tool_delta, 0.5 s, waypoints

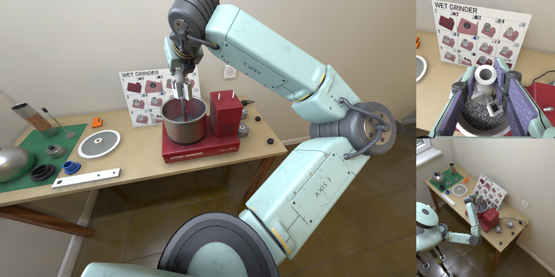R -100 185 489, -31 64 71, 91 -1 41, 27. Base. Head 8 47. Camera 1344, 0 73 68, 100 0 0

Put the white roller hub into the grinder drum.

R493500506500500500488 B500500500 E501500
